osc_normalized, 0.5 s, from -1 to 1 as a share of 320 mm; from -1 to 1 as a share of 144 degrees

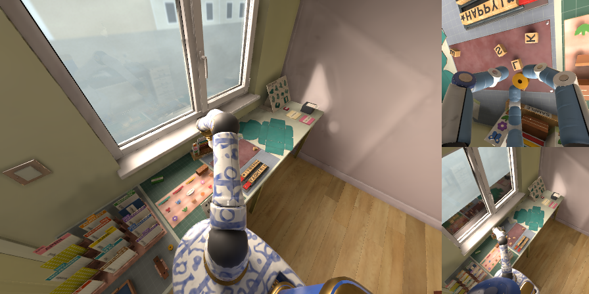R 446 -393 921, -29 -33 -90, 61 67 -44, 25, tips 0 -19 145, 19 9 145, -19 10 145. Base. Head -46 44. Camera -3 92 1609, 50 -52 -69, -72 -69 0

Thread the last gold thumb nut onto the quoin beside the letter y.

[-0.003, -0.011, -0.230, 0.002, 0.002, 0.004, 0.86, 0.000, 0.000, 0.000, 0.000, 0.000, 0.000, 0.000, 0.000, 0.000, 0.000, 0.000, 0.000, 0.000, 0.000]
